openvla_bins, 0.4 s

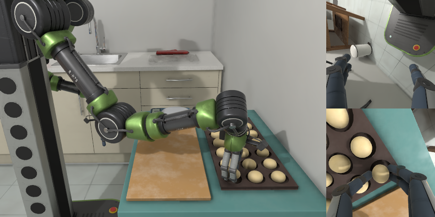R 205 188 773, 2 93 37, -51 33 -80, 33, tips 0 -26 145, 12 23 146, -12 24 146. L -296 160 1319, 21 93 -29, -22 33 92, 126, tips 0 75 145, 12 -74 147, -12 -74 147. Base. Camera 1351, -2 -93 -38

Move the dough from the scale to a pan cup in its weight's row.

127 100 117 128 135 131 125 128 114 129 128 142 129 128 143 128 128 128 128 128 128 128 255 128 128 128 128 128 128 128 128 128 128 128 128
